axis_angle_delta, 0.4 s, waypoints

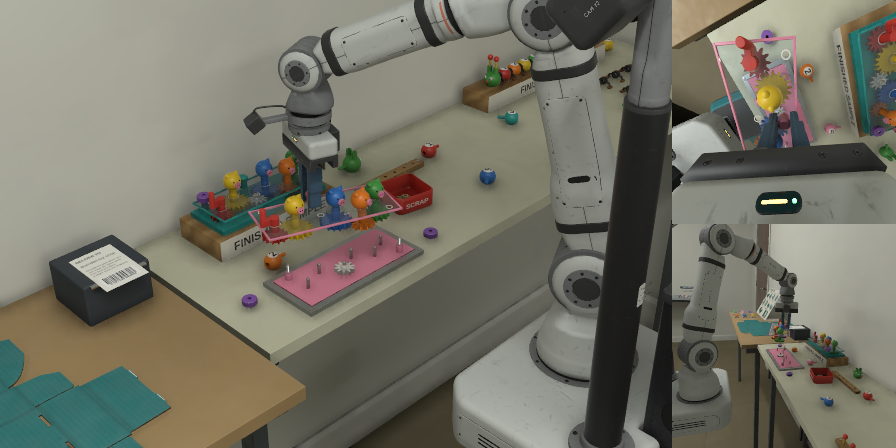R 460 217 156, 1 1 -100, 95 -30 0, 17. Camera -601 1118 945, 64 -57 -52, -68 -73 -3

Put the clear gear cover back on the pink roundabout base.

position: 0.7 -3.8 -4.2; rotation: -0.04 -0.02 1.00 15.5; gripper: 0.0
